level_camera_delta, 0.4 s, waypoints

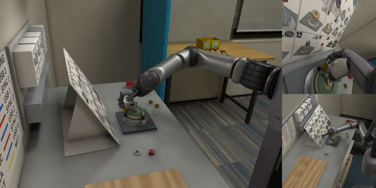R -46 473 842, -9 99 9, -66 -13 74, 31, tips 12 19 104, 20 62 105, 5 62 105, -8 34 54. Base. Camera 546, 2 43 90, 100 -4 0

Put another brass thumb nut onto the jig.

R501468501500498500505t500497501i500501500m500500500r500500501 B500500500
